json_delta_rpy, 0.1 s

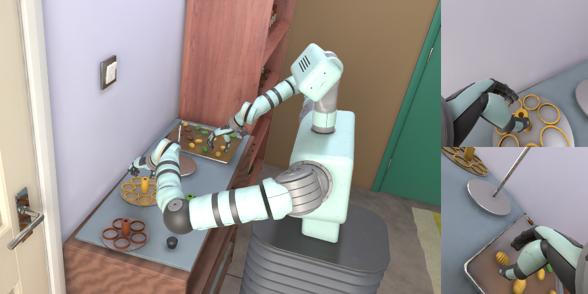R 418 -363 52, 0 0 -100, 100 7 0, 42, tips 13 13 104, 18 67 105, 4 68 105. L 591 -18 86, 3 -41 -91, -100 -9 0, 40, tips 13 -15 104, 18 -66 105, 4 -69 105. Base. Camera 94 1142 948, 18 -85 -50, -95 -27 12

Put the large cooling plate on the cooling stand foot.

{"right": {"grip": 0.44, "thumb": {"thumb_x": 0.5, "thumb_y": 6.5, "thumb_z": -0.6}, "index": {"index_x": 0.0, "index_y": -4.0, "index_z": 0.2}, "middle": {"middle_x": 0.0, "middle_y": -1.7, "middle_z": -0.3}}, "left": {"grip": 0.54, "thumb": {"thumb_x": -0.7, "thumb_y": 5.9, "thumb_z": 0.0}, "index": {"index_x": 0.0, "index_y": -3.3, "index_z": 0.2}, "middle": {"middle_x": 0.0, "middle_y": -0.9, "middle_z": 0.0}}}
